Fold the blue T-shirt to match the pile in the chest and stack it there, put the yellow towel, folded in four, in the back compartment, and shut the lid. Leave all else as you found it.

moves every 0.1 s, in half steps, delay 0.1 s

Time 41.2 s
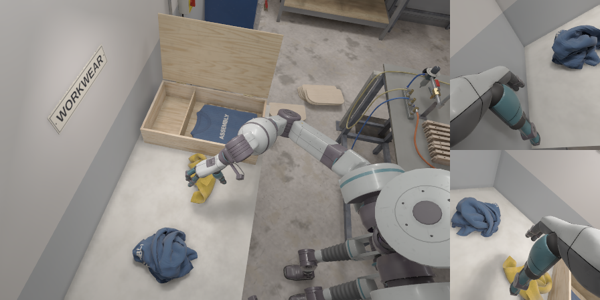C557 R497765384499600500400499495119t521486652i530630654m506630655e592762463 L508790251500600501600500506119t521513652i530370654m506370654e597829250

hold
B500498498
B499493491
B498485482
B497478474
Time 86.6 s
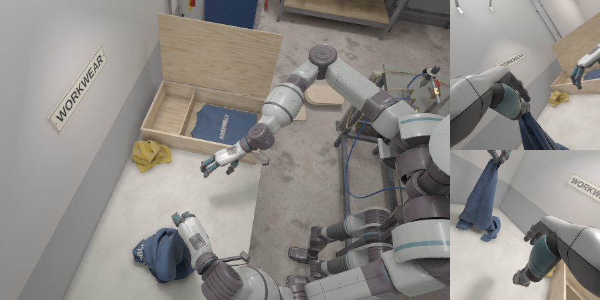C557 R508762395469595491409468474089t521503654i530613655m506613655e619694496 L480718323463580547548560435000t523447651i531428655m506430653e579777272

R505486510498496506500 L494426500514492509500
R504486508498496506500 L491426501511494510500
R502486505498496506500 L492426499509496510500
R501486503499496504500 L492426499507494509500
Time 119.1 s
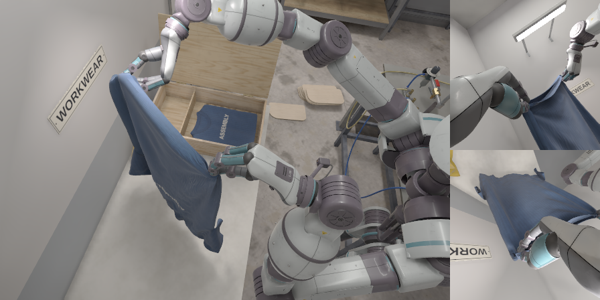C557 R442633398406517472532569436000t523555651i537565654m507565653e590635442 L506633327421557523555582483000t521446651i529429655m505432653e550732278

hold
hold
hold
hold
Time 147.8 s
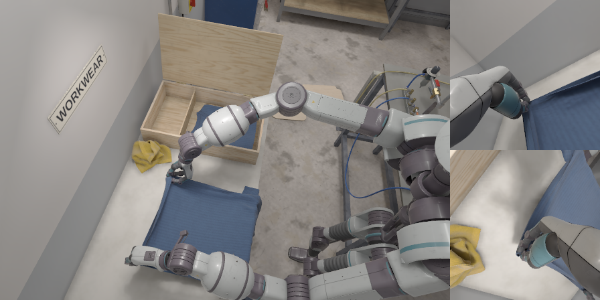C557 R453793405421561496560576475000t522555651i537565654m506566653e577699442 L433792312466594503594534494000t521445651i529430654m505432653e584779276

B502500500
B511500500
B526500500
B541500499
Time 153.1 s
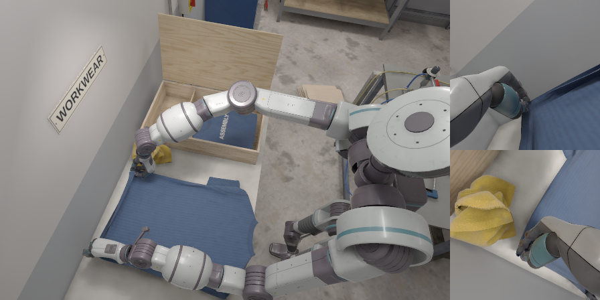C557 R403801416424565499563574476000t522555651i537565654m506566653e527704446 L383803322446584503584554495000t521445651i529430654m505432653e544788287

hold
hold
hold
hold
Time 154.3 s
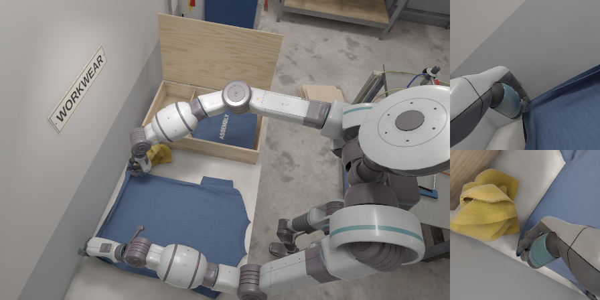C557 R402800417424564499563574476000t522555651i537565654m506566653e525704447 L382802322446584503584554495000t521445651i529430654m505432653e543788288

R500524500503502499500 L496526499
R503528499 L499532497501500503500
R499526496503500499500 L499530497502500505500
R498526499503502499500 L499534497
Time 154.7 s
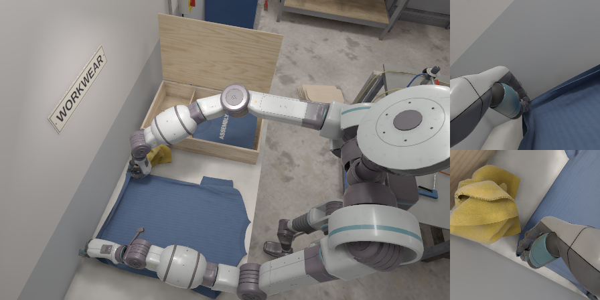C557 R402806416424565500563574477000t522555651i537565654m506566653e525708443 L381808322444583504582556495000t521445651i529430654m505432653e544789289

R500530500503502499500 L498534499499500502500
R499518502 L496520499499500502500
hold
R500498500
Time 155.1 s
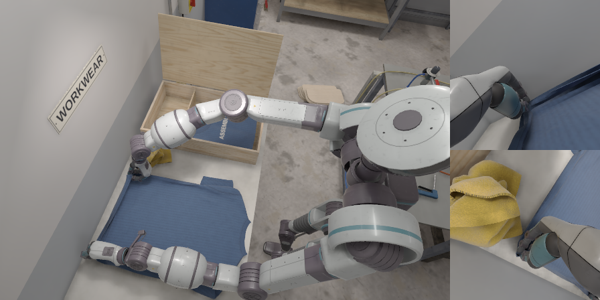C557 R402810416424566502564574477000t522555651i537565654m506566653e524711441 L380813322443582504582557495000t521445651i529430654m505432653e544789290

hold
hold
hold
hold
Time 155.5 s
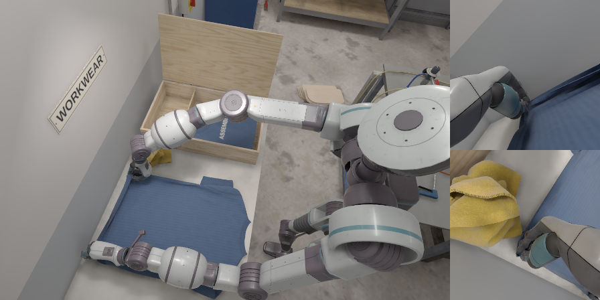C557 R402810416424565502563574477000t522555651i537565654m506566653e524711441 L381813321443582504582557495000t521445651i529430654m505432653e545789290

Rt502518491i493486493m500495497 L500500500t503481492i500516493m501504498
Rt500499499i494499498m500505500 Lt501501499i501502498m501494501
Rt500482502i494513500m500514501 Lt500518502i501489500m501487502
Rt501477503i497516501m500515502 Lt500523503i500487501m500486502
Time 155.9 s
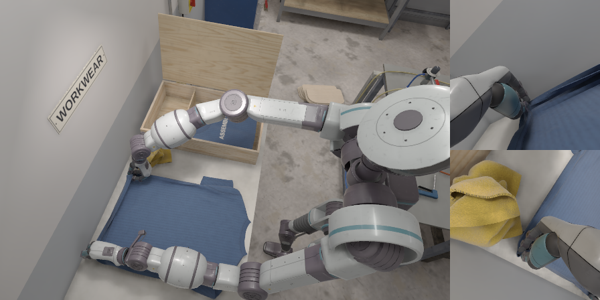C557 R402810416424565502563574477000t520554650i533568654m505570653e524711441 L381813322443582504582557495000t521447651i530430654m506428653e545789290

Rt501478503i497516501m500511501 Lt500520502i500487501m500490501
Rt500491501i499507501m500504500 Lt500509501i500495500m500496500
Rt500499500i500501500 Lt500502500i500499500
hold
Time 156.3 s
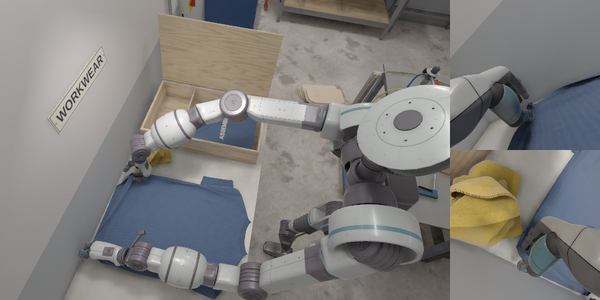C557 R402810416424566502564574477029t522534653i530583654m506582654e524711441 L381813321443582503582557495030t521467653i530417655m506417654e545789290

hold
Ri500499500
R500496500 L500496500
R501490498t500499500i500501500m500501500 L503490499t500501500i500499500m500499500
R503478499i500501500 L505480498501500498500
R505468498t500498500m500502500 L508470496499500496500
R507460498502500501500i500501500 L512462496500500494500t500502500i500499500m500499500
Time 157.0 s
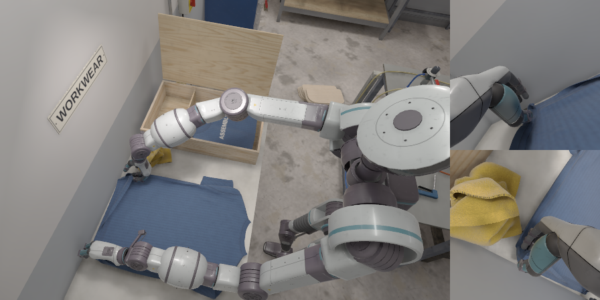C557 R402808416424565502563574477030t522533653i530583654m506583654e524709442 L381811321443582504582557495031t521468653i530416655m506416654e545789289

R510458495 L517458495500500494500t500501500
R515460494499500497500t500498500i500502500m500501500 L521460495499500491500t500502500i500498500m500498500
R519466494495500496500t500499500 L525462494499502491500i500499500m500499500
R523470495494500498500t500498500i500503500m500502500 L529464495500504494500t500502500i500498500m500498500
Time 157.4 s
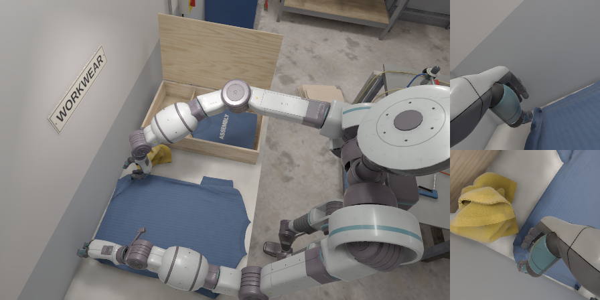C557 R405798415425566502564574477033t521531653i530585654m506585654e526700448 L385801320448585503585552495035t521469653i530414655m506414655e545789284

R527474497494500498500i500501500 L532468494500504494500i500499500m500499500
R529472495494500498500t500497500i500502500m500503500 L532466494500502494500t500503500i500498500m500498500
R529472495494500498500t500499500i500501500m500501500 L532464494500502494500t500501500i500499500m500499500
R529474495494500498500t500497500i500503500m500503500 L534468493499502491500t500503500i500497500m500497500
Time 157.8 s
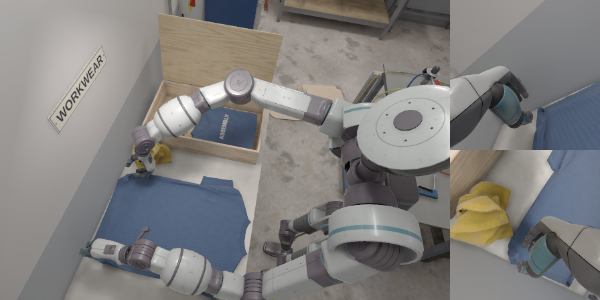C557 R411792414425567499564572474038t521529653i530587655m506587654e529694456 L392794318452587504587549493039t521472653i530413655m506412655e548789279

R529476495493500495500t500499500i500501500m500501500 L534468493499504491500t500501500i500499500m500499500
R527474495493500495500t500497500i500503500m500503500 L532468494500504494500t500503500i500497500m500497500
R527474495494500498500 L530468493500502494500
R520482496496500499500 L521478495500502494500
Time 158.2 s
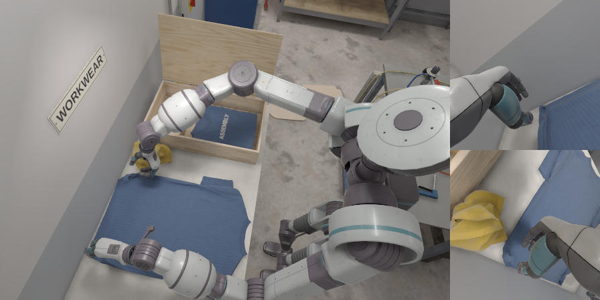C557 R417787413427568497566570471042t521527653i530590655m505590654e532690462 L400787317456590505589544491043t521474653i530410655m506410655e549789274

L509490499
hold
L497502501500500500500
hold
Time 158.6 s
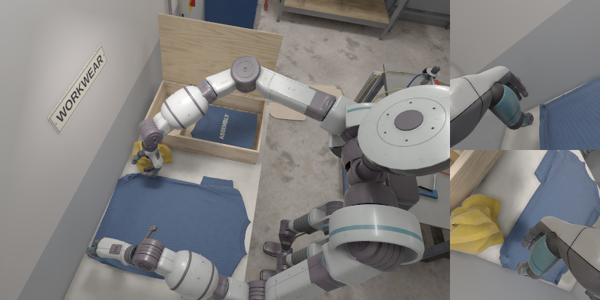C557 R419785412427568496566569470044t521526653i530591655m505591654e533689463 L402785316458591505590542490045t521475653i530409655m506409655e549789273

hold
L502498501
L502498501
hold
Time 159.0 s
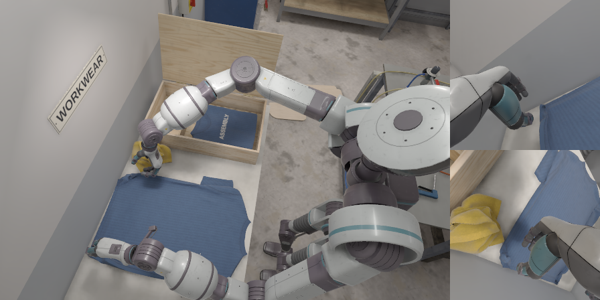C557 R419785412427568496566569470044t521526653i530591655m505591654e533689463 L402785316458591505590542490045t521475653i530409655m506409655e549789273

L500500500
hold
hold
R503496499495508496500e499492497 L529494519496510499500
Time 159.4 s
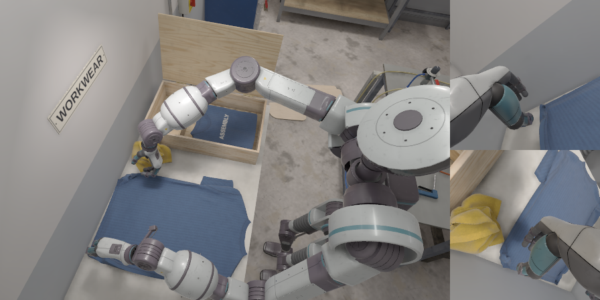C557 R419785412427568496566569470044t521526653i530591655m505591654e533689463 L402785317458591505590542490045t521475653i530409655m506409655e549789273

R505494498491518495500 L558490539493518495500
R506490496489522494500 L571486546492522493500
R507492498487524494500 L570486548492522493500
R504492499488524492500 L570486548492524493500
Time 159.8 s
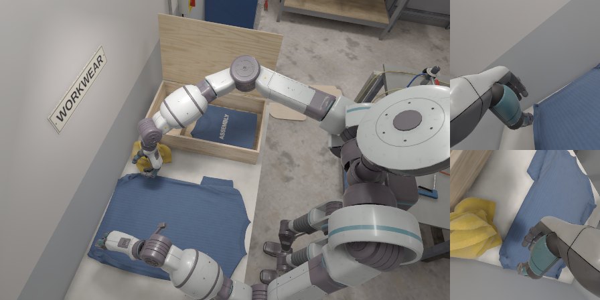C557 R420784412429571501564564458045t521526653i530591655m505591654e533688464 L413782324461592505589539477045t521475653i530409655m506409655e553790268

R504494499488522492500 L570490548494524494500
R503492497487522494500 L568488547494524494500
R505492498487522494500 L568486547493522491500
R505492498487522494500 L570486548493522491500
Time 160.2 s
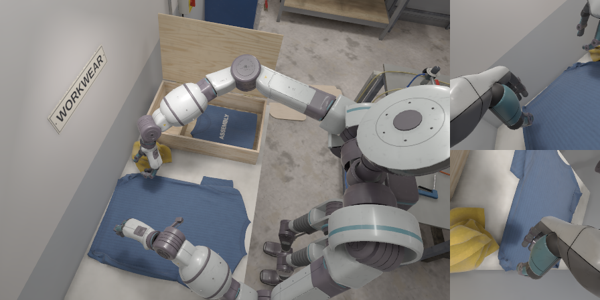C557 R421782412434575506558556441045t521526653i530591655m505591654e533688465 L428780334465594506585534460045t521475653i530409655m506409655e555790263

R504492499488522492500 L570486548492524493500
R505494498488522492500 L570488550492524493500
R505492498489522494500 L568486547492522493500
R503494499489522494500 L568490547494522492500
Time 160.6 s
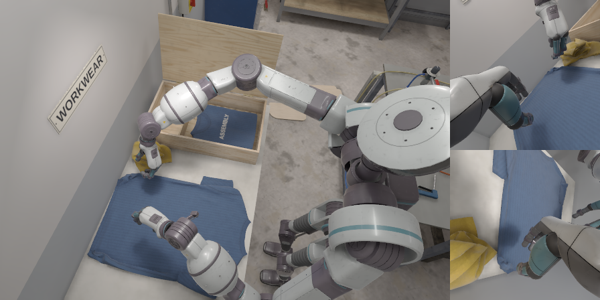C557 R422781412440579510550547428045t521526653i530591655m505591654e534688466 L443777344470595505579528445045t521475653i530409655m506409655e555789261

R503496499487522494500 L566492548494524492500
R501500498487520495500 L565498550494526494500
R499500497488518498500 L563502551494526494500
R498502499488518498500 L563508551494526494500
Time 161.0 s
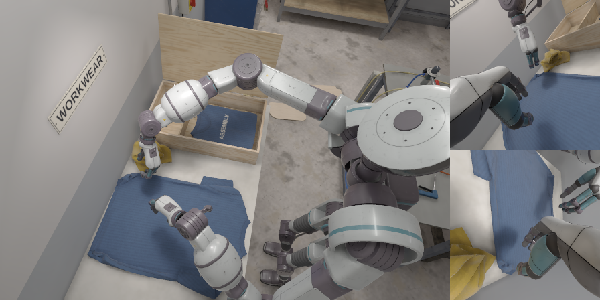C557 R423780411444582512540539417045t521526653i530591655m505591654e535689468 L458776355475597505568522430045t521475653i530409655m506409655e554788261

R496504499488518498500 L562510553496526494500
R496506499488520498500 L560512553496526492500
R497506497487518500500 L559512554494526492500
R496506499487518500500 L560510553494526494500
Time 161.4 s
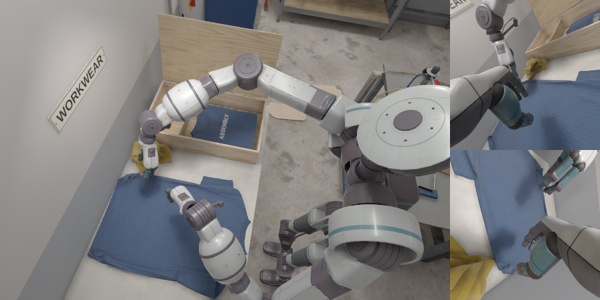C557 R422781411447584512529531410045t521526653i530591655m505591654e536690469 L469778365479598505557517419045t521475653i530409655m506409655e553788262

R496508499488518498500 L560512553496526494500
R496506499488518498500 L560512553496526494500
R494504498487520500500 L560512553496526494500
R496504499487520500500 L558512552496526494500
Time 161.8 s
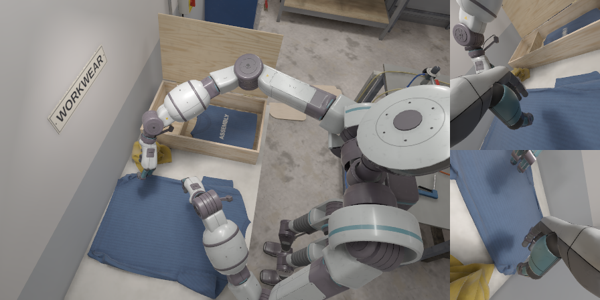C557 R421783410450586511515522404045t521526653i530591655m505591654e537692471 L484781377483599504538511408045t521475653i530409655m506409655e551788267

R496506499487518500500 L560512553494526494500
R496506499487518500500 L560512553494526494500
R497506497488518498500 L559512554496526494500e493504540
R497506497488518498500 L558512554496526492500e494506542
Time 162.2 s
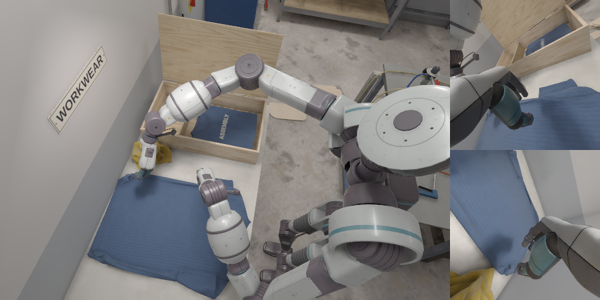C557 R421784410452587510501512401045t521526653i530591655m505591654e538694473 L497783389488599503520505402045t521475653i530409655m506409655e548789274

R497504497488518498500 L555510549496524494500
R498506499 L534508529497516497500
R500502500497504501500 L513502511
L500498500501500498500
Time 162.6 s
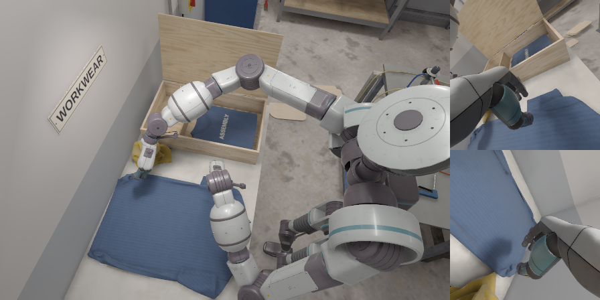C557 R420785410454588509491506401045t521526653i530591655m505591654e539695474 L507785397490600501506502400045t521475653i530409655m506409655e547789280

hold
hold
R501500504 B500500501
R502500507 L499500502 B501499502
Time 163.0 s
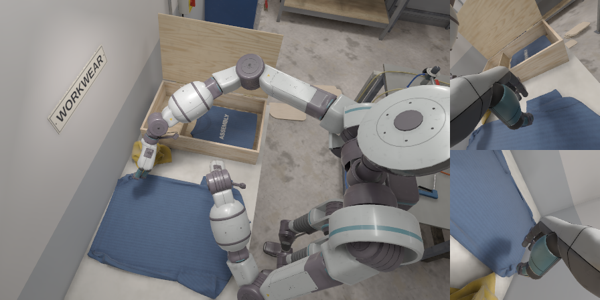C557 R420785409454588509491506401045t521526653i530591655m505591654e539695474 L507785397491600502506502400045t521475653i530409655m506409655e547789280

R503500510500502500500 L501500503500502500500 B501497504
R504500512 L502500505500504500500 B500496507
R507500517500502500500 L506500508500504500500 B500496509
R509500518500504500500 L507500509500504500500 B501495510
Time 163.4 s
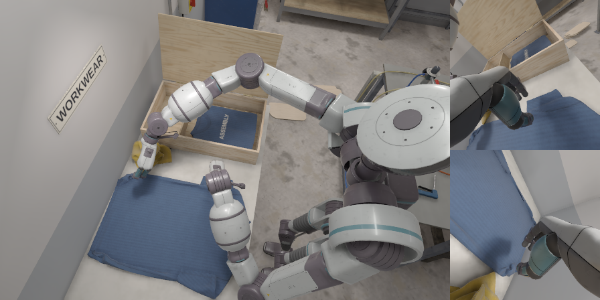C557 R420785410454588509491506401045t521526653i530591655m505591654e538694475 L506785397491600502506502400045t521475653i530409655m506409655e548789280

R508500520500506500500 L508500507500504500500 B501494511
R509500524500506500500 L506502508500506500500 B501493513
R510502531500506500500 L507502511500506500500 B501493515
R512500532500506500500 L509500511500506500500 B501492516
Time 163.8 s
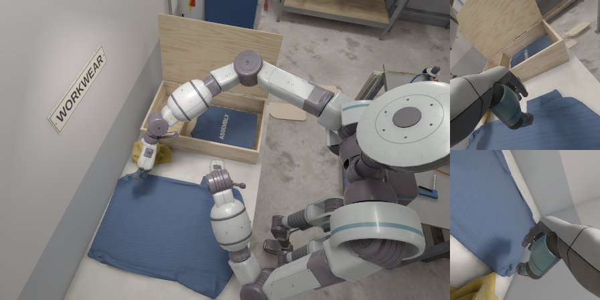C557 R420785410454588509491506401045t521526653i530591655m505591654e536692478 L506785397491600502506502400045t521475653i530409655m506409655e550789281

R514500532500506500500 L511500512500506500500 B501491517
R513498534500508500500 L512500513500508500500 B501490519
R515500537500508500500 L512500515500508500500 B501490520
R515502541500508500500 L512500515500508500500 B502490521
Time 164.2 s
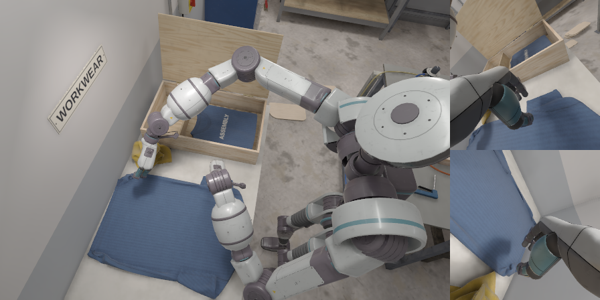C557 R420785410454588509491506401045t521526653i530591655m505591654e533690482 L507785397491600502506502400045t521475653i530409655m506409655e554789283

R517500542500508500500 L511500517501510498500 B502489522
R517498544501510498500 L511500517501510498500 B502488523
R517500544501510498500 L512500515500508500500 B502488524
R518500546500510500500 L514500515500508500500 B502488524
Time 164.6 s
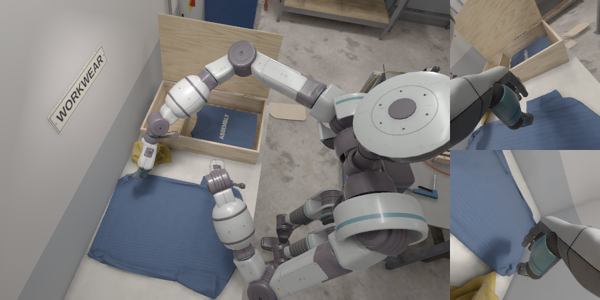C557 R420785410454588510491506401045t521526653i530591655m505591654e529686486 L507785397491600502506502400045t521475653i530409655m506409655e557789285

R518500545500510500500 L513500517500510500500 B501488524
R518500545500510500500 L513500517500510500500 B501488524
R520498545500508500500 L515498518500510500500 B502488525
R520500547500508500500 L516500516500510500500 B502487525
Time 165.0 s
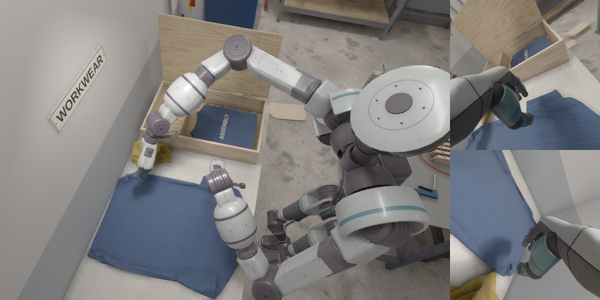C557 R420785410454588509490506401045t521526653i530591655m505591654e525683489 L507785397491600502506502400045t521475653i530409655m506409655e560788287

R518502546501510498500 L513502517500510500500 B502487525
R517500544501510498500 L513500517500510500500 B502488524
R517498544500510500500 L512500515500510500500 B502488523
R517500542500510500500 L512500513501510498500 B501488523
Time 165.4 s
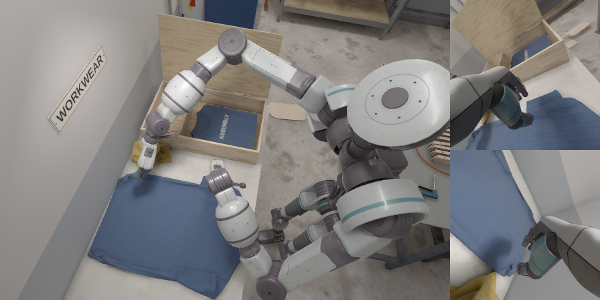C557 R420785410454588509491506401045t521526653i530591655m505591654e519677493 L507785397491600502506502400045t521475653i530409655m506409655e565788290

R518500540500508500500 L514500515501508498500 B501489523
R518500540500508500500 L511498517500508500500 B502490521
R514500539502508501500 L510500514500508500500 B502490520
R512500534501508498500 L509500511500508500500 B501490519
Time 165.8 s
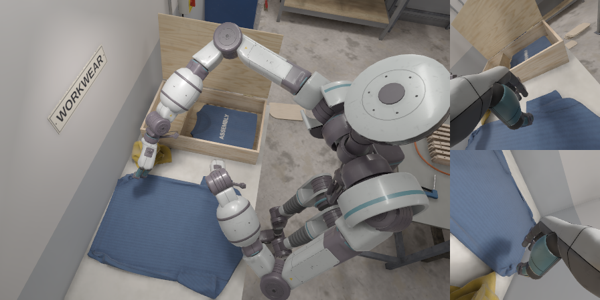C557 R420785410454588509491505401045t521526653i530591655m505591654e515674495 L507785397491600502506502400045t521475653i530409655m506409655e568788292

R512500532501508498500 L509502510500506500500 B501491518
R514498532500506500500 L511500512500506500500 B501491517
R514498528500506500500 L511500510500506500500 B501492515
R510502527500506500500 L507500509500506500500 B501493514
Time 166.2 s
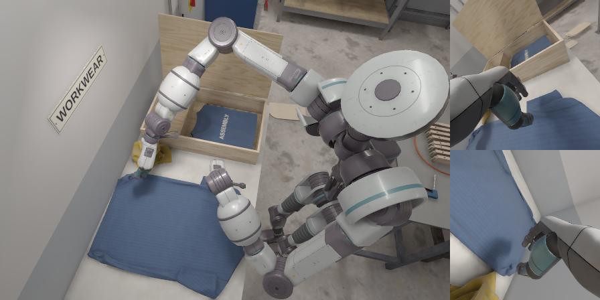C557 R420785410454588509491506401045t521526653i530591655m505591654e510668495 L506785397491600502506502400045t521475653i530409655m506409655e570788294

R507502522502504501500e508486507 L506500508500506500500 B501494512
R505498517502504501500e508496513 L504500506 B501495511
R507500515501504498500 L504500506501502498500 B501496509
R506500513 L505500504500502500500 B500496507
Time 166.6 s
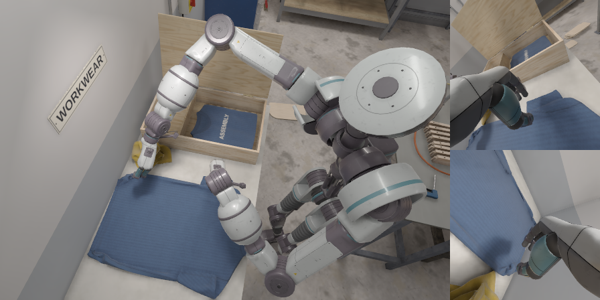C557 R420785410454588509491506401045t521526653i530591655m505591654e506666495 L506785397491600502506502400045t521475653i530409655m506409655e572788295

R503496510500502500500e506498508 L503498503500502500500 B500497505
Re504500506 L503500503500502500500
R501502503
hold
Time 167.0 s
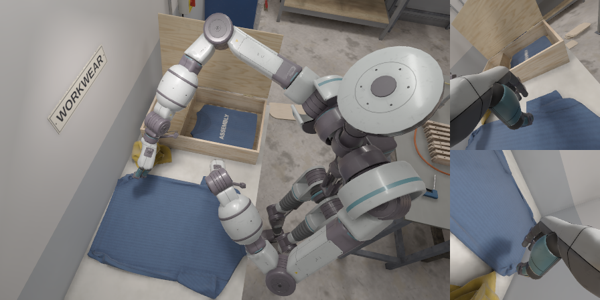C557 R420785410454588509491506401045t521526653i530591655m505591654e506666497 L507785397491600502506502400045t521475653i530409655m506409655e573788296

hold
R500500500
hold
hold
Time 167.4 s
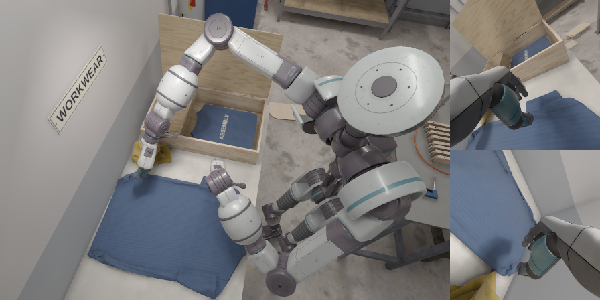C557 R420785410454588509491506401045t521526653i530591655m505591654e506666497 L507785397491600502506502400045t521475653i530409655m506409655e573788296

hold
hold
R480516502498504499500t500499500e498542512 L511522512499506497500
R461532503497506497500i500501500m500501500e495580520 L523546525499512496500t500501500i500499500m500499500
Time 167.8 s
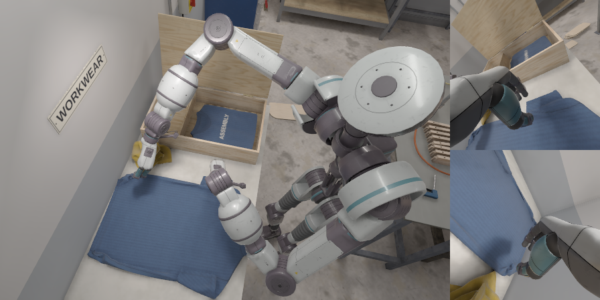C557 R419785409454588509490506401045t521526653i530591655m505591654e506669497 L507786398492600502504502400045t521475653i530409655m506409655e573788296

R452544509495506496500e493596519 L529558533498514493500
R451540508495508496500t500499500e495588513 L527554533498514493500t500502500
R451536506494508498500e494572500 L527552533498514495500m500499500
R454536505494508498500t500499500m500501500 L528554529499514496500i500499500m500499500
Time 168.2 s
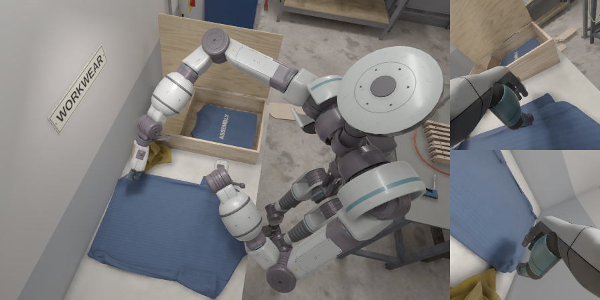C557 R408795411458590509485503401046t521525653i530592655m505592654e504688499 L513799405496600501494500400048t521476653i530408655m506408655e576792300

R454536503494508498500 L530554529500514494500
R458538505494506498500 L528552529500512494500
R473524503496504499500 L515532518499508497500
R490508503 L504510506
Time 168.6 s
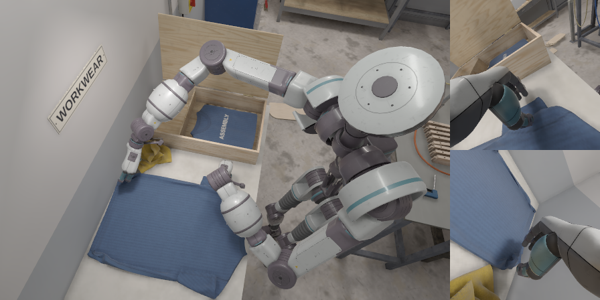C557 R401802412461592508480500402047t521524653i530592655m505593654e502698496 L519809410500600500485500401049t521477653i530407655m506407655e578794303

L500498500
hold
hold
hold
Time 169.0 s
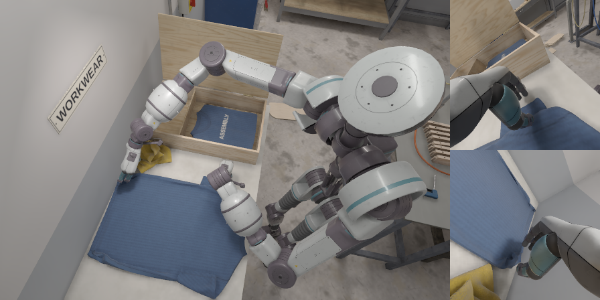C557 R401801412460591508480500402047t521524653i530592655m505593654e502698496 L519808411500600500485500401049t521477653i530407655m506407655e578793303

R497502501
L498502499
hold
hold
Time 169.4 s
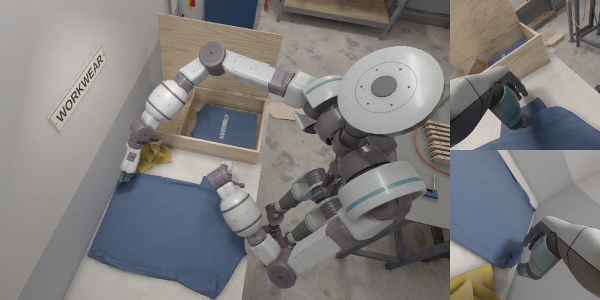C557 R400801412460591508480500402047t521524653i530592655m505593654e502698496 L519809411500600500485500401049t521477653i530407655m506407655e578794303

hold
hold
R500502500 Lt501498500i500502500m500501500
R497506501 L501502503t501494499i499505499m500503499
R496510501 L501504504t501498500i500502500m500501500
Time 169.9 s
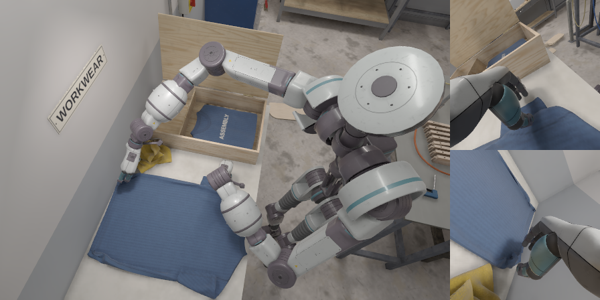C557 R400802412460591508480500402047t521524653i530592655m505593654e502698496 L519809411500600500485500401045t521475653i530409655m506408655e578794303

R496512501 L501504504t500501501m500501500
R496510501 L501504504i500498500
R496510501 L501504504t500501500i500501500
R498512499501500498500 L501504504501500498500t500498500
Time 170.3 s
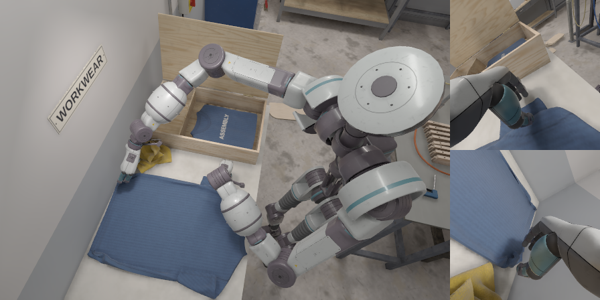C557 R399804412460591508480500402047t521524653i530592655m505593654e501700495 L519810412500600500485500401046t521475653i530409654m506409654e578794304

R498512499 L501504503t500494499i500504500m500502500
R496510501 L501504503t500498500i500501500
R496510501 L501504504
R496510501 Lt500502500
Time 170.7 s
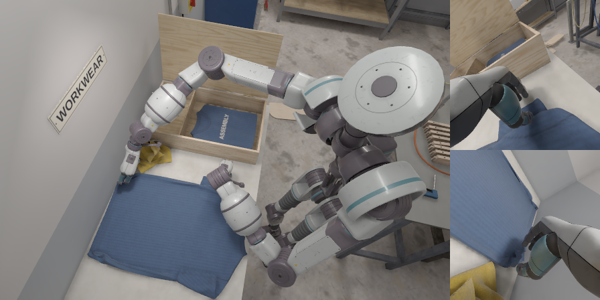C557 R398807413461592508480500402047t521524653i530592655m505593654e501702494 L519811412500600500485500401040t521472653i530412655m506411654e578794304

R496512499 L501502504t500500501i500501500m500501500
R496512499499500497500 L501504504t500498500
R496510501 L501504504t501492499i500505499m500503499
R497510503 L499504504t500499500i500501500m500501500
